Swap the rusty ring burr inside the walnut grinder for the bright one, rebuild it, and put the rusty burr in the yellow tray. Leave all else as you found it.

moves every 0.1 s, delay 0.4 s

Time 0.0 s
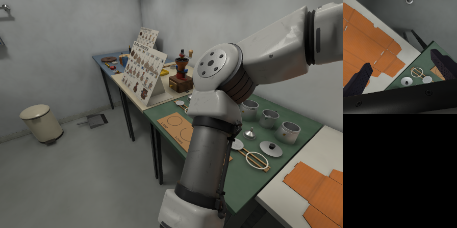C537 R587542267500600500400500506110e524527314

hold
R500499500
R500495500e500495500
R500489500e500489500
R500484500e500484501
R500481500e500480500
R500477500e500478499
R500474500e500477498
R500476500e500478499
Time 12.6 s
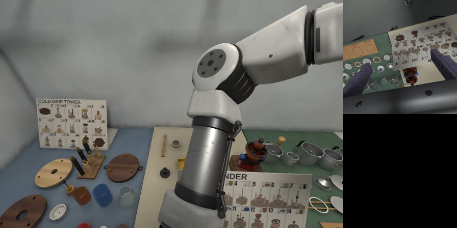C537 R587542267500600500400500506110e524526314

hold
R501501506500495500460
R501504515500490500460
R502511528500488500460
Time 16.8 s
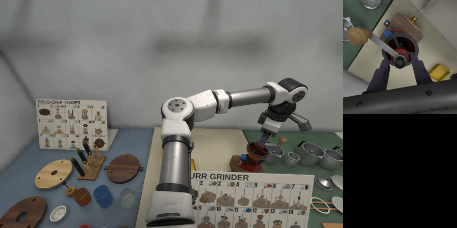C537 R592614353500600500436500423040e505565334

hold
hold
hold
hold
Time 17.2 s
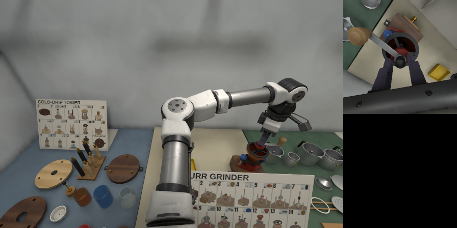C537 R592614353500600500436500423021e505565334

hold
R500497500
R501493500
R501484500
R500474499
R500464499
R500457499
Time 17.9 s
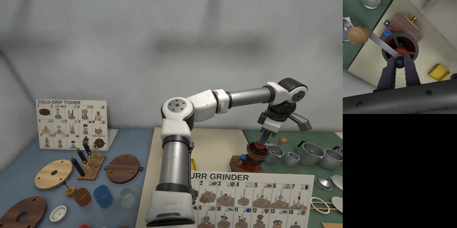C537 R592613353500600500437500423017e506564334

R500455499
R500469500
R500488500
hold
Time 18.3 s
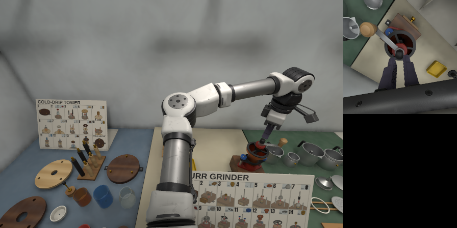C537 R592601354500600500437500423000e507557332

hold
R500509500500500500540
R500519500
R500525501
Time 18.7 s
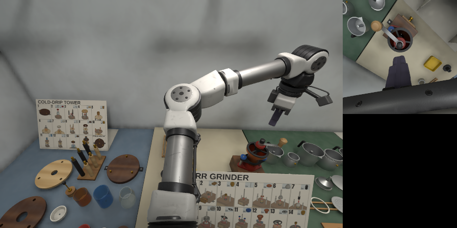C537 R592590353500600500436500423000e509553331

R500526502
R500525501
R499524500
R500523500
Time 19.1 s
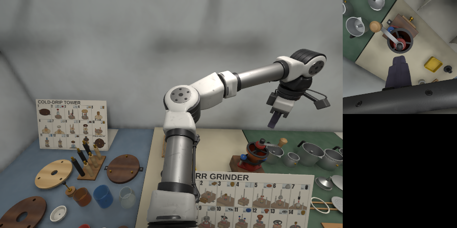C537 R592596353499600500436500423012e508556332

R500522500
R500519501
R500516501
R500510500
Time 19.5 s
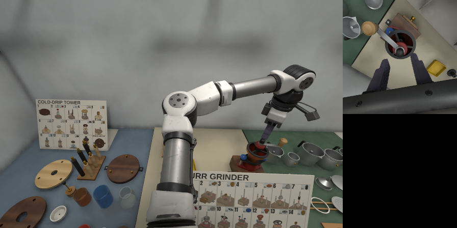C537 R592606354500600500436500423040e506562333

hold
hold
R500500500500500500460
R500500500
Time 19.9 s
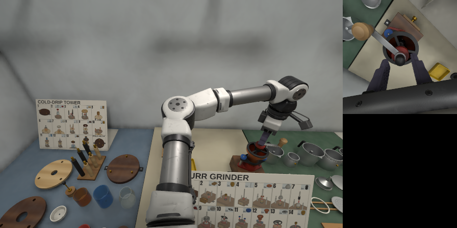C537 R592614354500600500436499423040e506565334

hold
hold
hold
hold
hold
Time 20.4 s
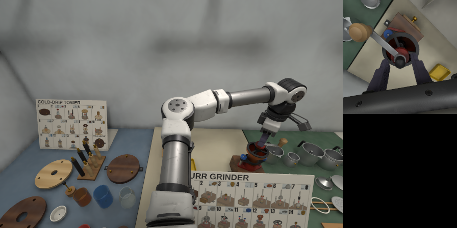C537 R592614354500600500436500423029e505565334

hold
R500497500
R500494500
R500491500
R500489500
R500488499
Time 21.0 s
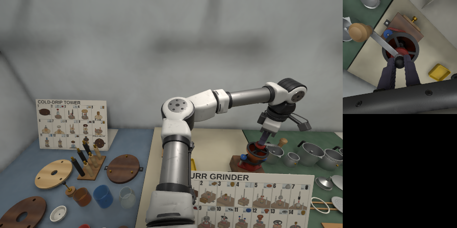C537 R592614354500600500436499423017e505565334

R500489499
R500492500
hold
hold
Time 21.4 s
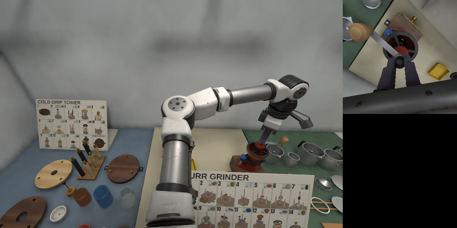C537 R592611354500600500436499423017e506563333

hold
R500488500
R500476500
R500467499
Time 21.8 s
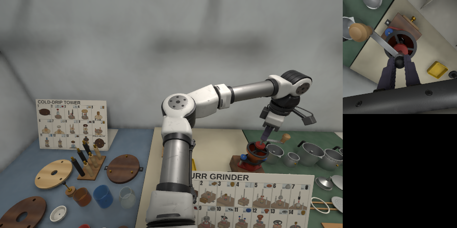C537 R592608354500600500436499423017e506562333

R500464499
R500462500
R500462499
R500462499
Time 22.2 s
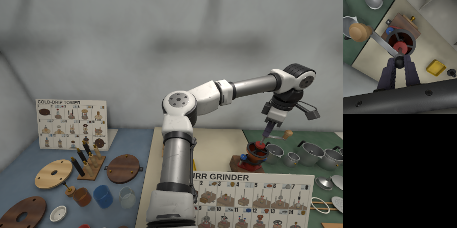C537 R592599354500600500436499423017e507557332

R500462499500499500500
R499464500500495500500
R497469500500490500500
R492475500500486500500
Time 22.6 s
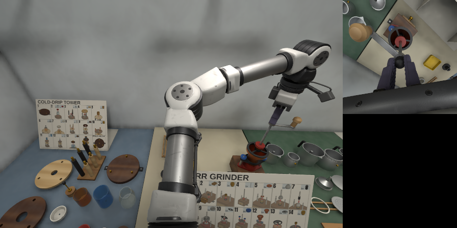C537 R592583354500600500436499423017e510549329

R486481500500483500500
R479488500500482500500
R472494500500482500500
R466501500500482500500
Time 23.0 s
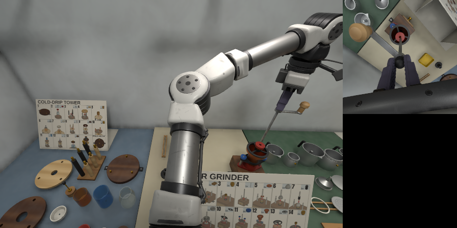C537 R590569354499600500447499415017e511542326

R461506501500482500500
R460511501499482500500
R460514501499481500500
R461516500500481500500
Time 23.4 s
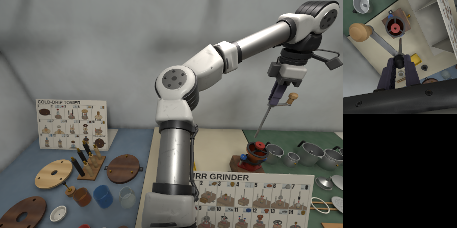C537 R579567354499600500473500404017e500540325

R462517500500482500500
R462518500500482500500
R462519501500482500500
R463519501499482500500
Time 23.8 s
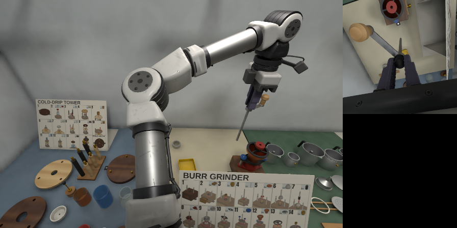C537 R562573354500600500501500400017e482541324

R463520501499482500500
R463521501500481500500e467511487
R464521501500481500500
R465522500500482500500
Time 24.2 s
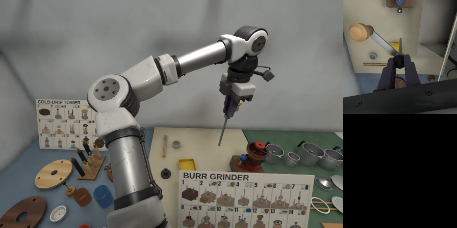C537 R545581354500600500528500404017e466544319

R465522500500482500500
R464523500500482500500
R464523501500482500500
R465524501500482501500
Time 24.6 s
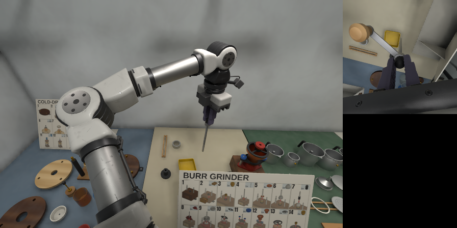C537 R530590354500600500553500415017e452548313

R466524500500482500500
R466524500500482500500
R466524501500481500500
R468524500500482500500
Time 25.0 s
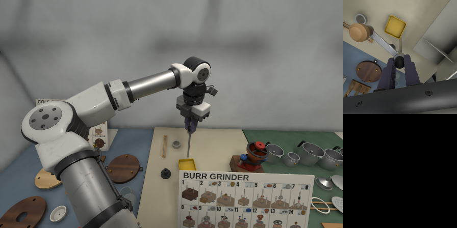C537 R514601354500600500574500433017e440552305

R470523500500482500500
R476520500500482500500
R483516500500483501500
R491513500500487501500
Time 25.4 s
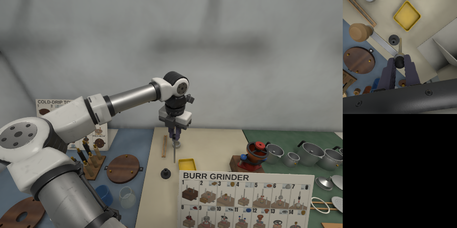C537 R500611354501600500590499456017e431556296

R496510500500492500500
R499505500
R500501500501499500500
hold
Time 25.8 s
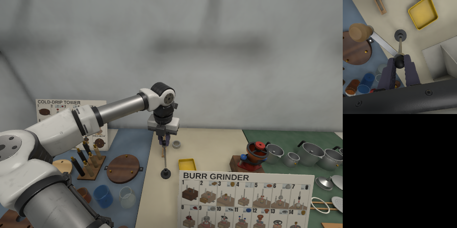C537 R492619354500600499598500479017e428558292

R500499500500500500500
R500500500
R502502499
R503504498
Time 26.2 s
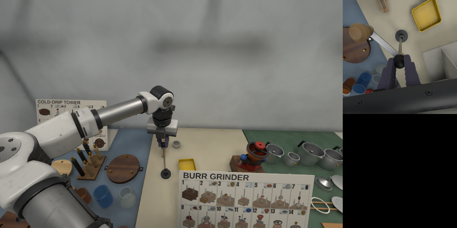C537 R492621354500600500599500483017e427559291

R502503498
R501501499
hold
hold
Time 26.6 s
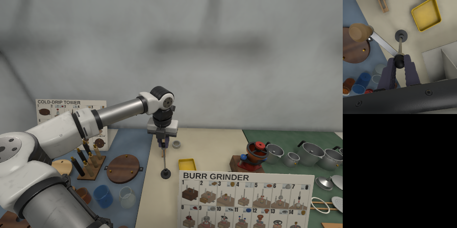C537 R492622353500600500598500483017e427559292

R500503500
R500506500
R500508500
R500507500
R500504500
hold
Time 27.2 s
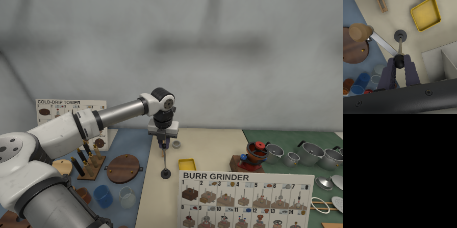C537 R493623353500600500598500483017e427560292

R500500500
hold
R500501500
R500506500
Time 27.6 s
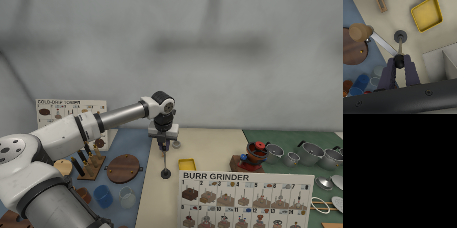C537 R493626353500600500598500483017e427561292

R500511500
R500513500
R500511500
R500507500
hold
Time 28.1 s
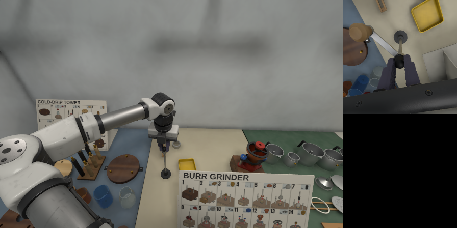C537 R493628353500600500598500483017e427562292

hold
R499501500500500500523
hold
hold
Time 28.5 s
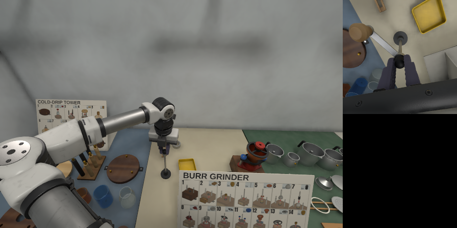C537 R493631353500600500598500482017e427564293

hold
hold
hold
hold
hold
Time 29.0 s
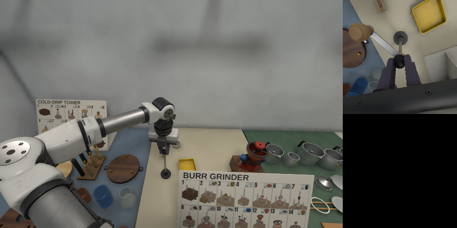C537 R493632353500600500598500482033e427564293

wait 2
R500488500
R501476500500501500540
R505467500500507500540
R511463500500513500540
R522464500500517500540
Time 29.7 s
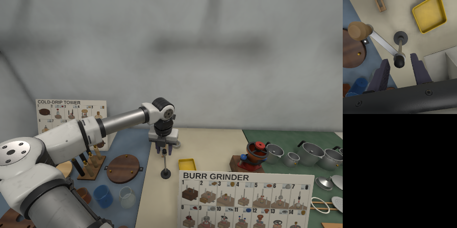C537 R493631353500600500598500482040e427563292

R533468500500518500540
R543475500500518500537e523492526
R548481500500518500500e527495530
R551486500500518500500
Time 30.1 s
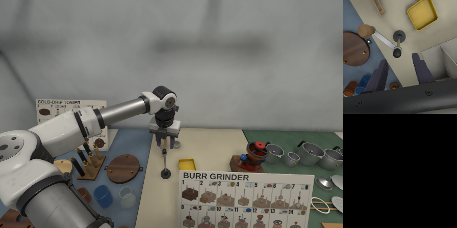C537 R496616353500600500595500470060e430556294

R552490499500518500500
R553494499500518500500
R553497500500517500500
R553499500500517500500
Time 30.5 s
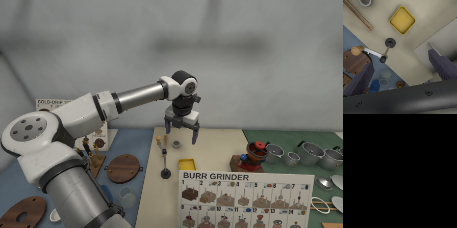C537 R515606353500600500583500445104e441553306

R553500500500518500500
R553502500500518499500
R552504499500518499500
R552506499501518500500
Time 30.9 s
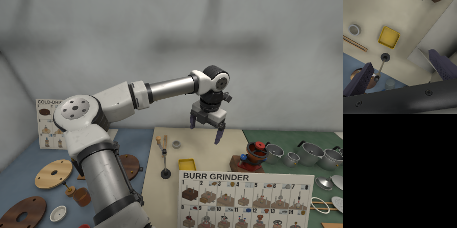C537 R537604353500600500566500425104e458552319

R552507500501518500500
R552509500500518500500
R551511500500518499500
R545513500501517499500
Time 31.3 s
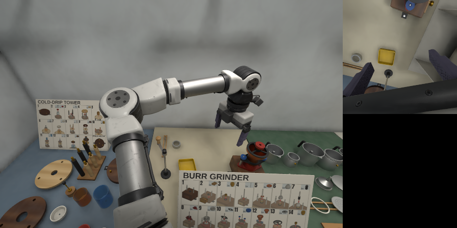C537 R560605353500600499543499410104e478554328

R537514500501517500500
R524513500500515500500
R512512500500512499500
R504507501501507499500
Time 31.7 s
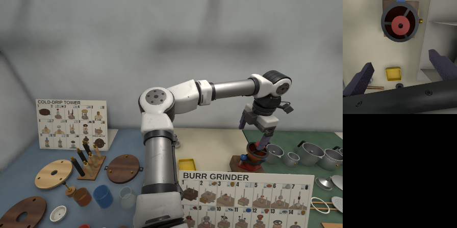C537 R583610353500600499517499401104e498558332

hold
R500500500500500500500
hold
R500501500
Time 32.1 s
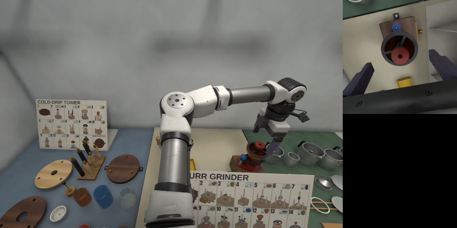C537 R592615353500600500496500400104e505561333

R500508499
R500516499
R500520500
R500519500
R500517500
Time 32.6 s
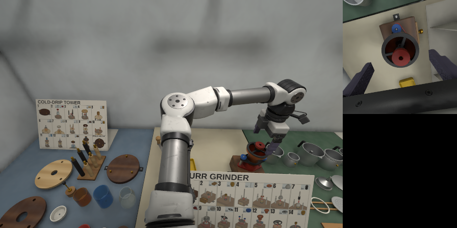C537 R592615354500600500496500400104e505561333

R499514500
R500507500
R500502500
hold
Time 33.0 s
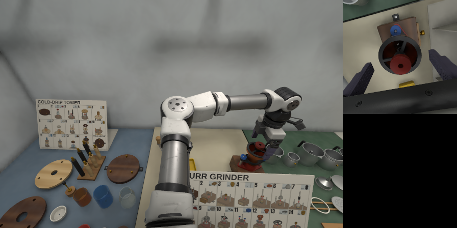C537 R592624353500600500496500400104e504565334

R500500500500500500460
R500500500500500500460
R500500500500500500460
R500500500500500500460
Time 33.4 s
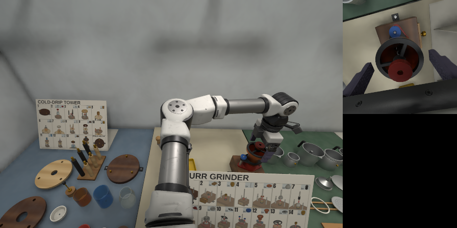C537 R592627353500600500496500400104e504566334

R500500500500500500460
R500500500500500500490
R500500500500500500490
R500500500500500500490
hold
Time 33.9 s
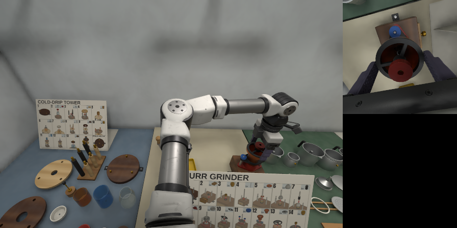C537 R592627353500600500496500400085e504566334

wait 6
R500489501
R498479502
R490477507
R481483513
R471493522
R464504527
R461518529
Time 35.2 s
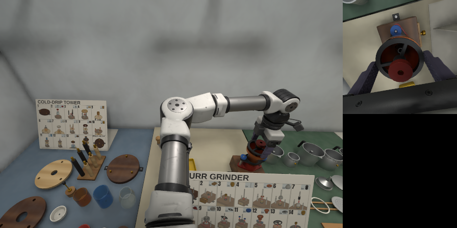C537 R591621354500600500496500400085e503563334

R463530528
R467539524
R472545520
R478549516
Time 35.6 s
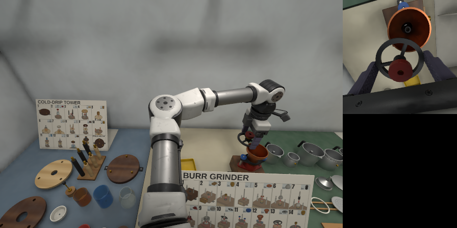C537 R578620364500600500496500400085e492564333

R483552513
R488554509
R491554507e499531500
R495549504
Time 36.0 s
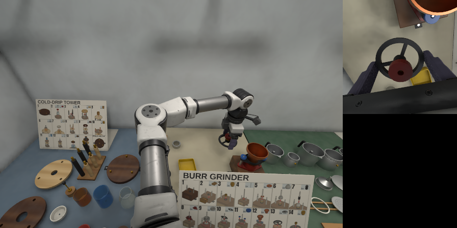C537 R564638373500600500496500400085e484574333

R497542502
R499529500
R500518500500500500512
R500508500
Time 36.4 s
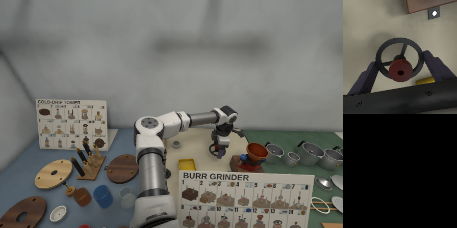C537 R559661377500600500496500400085e483587333

hold
hold
hold
hold
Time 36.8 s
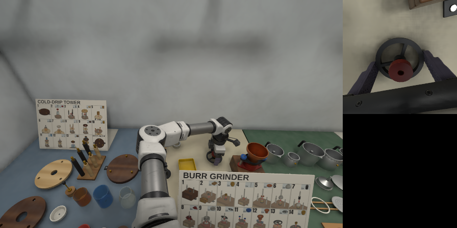C537 R559673377500600500496500400085e484591333

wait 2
R501488500500500500505
R501474500
R502460499
R503452497
